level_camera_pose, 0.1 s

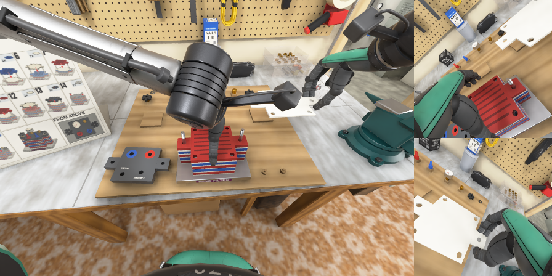R 260 226 325, -7 100 2, -5 -2 100, 27, tips 16 26 124, 24 68 125, 6 69 125, -10 43 56, -22 42 51. L 10 278 248, 2 100 2, 2 2 -100, 96, tips 15 20 118, 21 -116 118, 4 -113 121, -13 -114 118, -27 -108 100. Base. Head 3 44. Camera 392, 0 75 66, 100 0 0
R565557331493600502495498600027t500500500i500500500m500500500r500500500l500500500 L503569312502600502502502400096t500500500i500500500m500500500r500500500l500500500 B500500500 E500500

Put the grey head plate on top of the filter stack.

R565557331493600502495498600013t502513497i499492498m500495498 L500568312503600501486502401096t500499501i500502502m500501500r500501500l499498498 E500499
